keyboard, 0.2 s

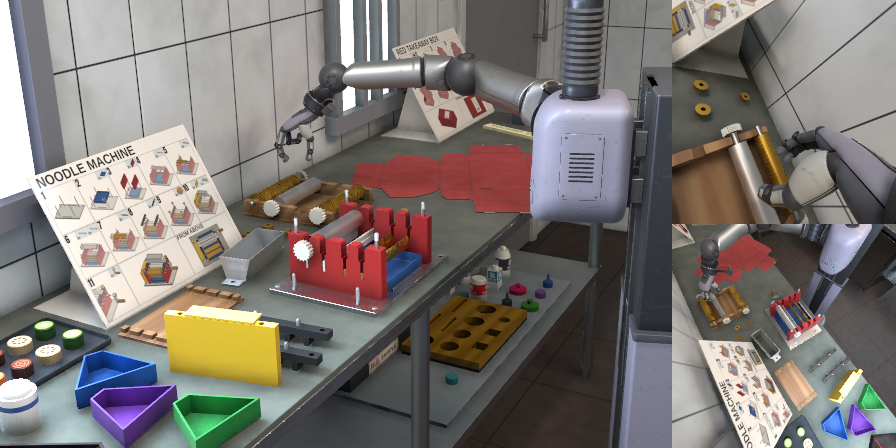R -110 582 2018, 3 100 -1, -99 3 15, 39, tips 12 13 105, 20 65 105, 5 65 106, -8 34 55. Base. Camera 714, -1 35 94, 100 3 0

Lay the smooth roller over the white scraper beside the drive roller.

> a3 f13 w10 e8 j1
